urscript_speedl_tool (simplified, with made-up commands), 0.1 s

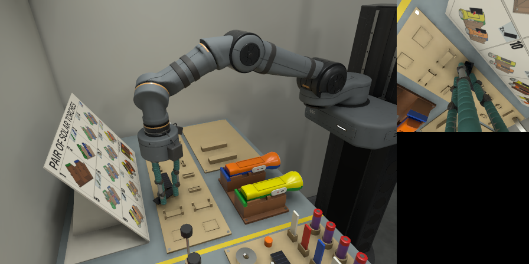R -118 496 559, 0 100 -2, -96 -1 -28, 36. Base. Camera 1324, -3 48 88, 100 6 0

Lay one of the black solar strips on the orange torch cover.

speedl(in_tool([0.003, -0.004, -0.040, 0.00, 0.00, 0.00]), a=5)
rq_move(192)
set_base([0.000, 0.000, 0.00])
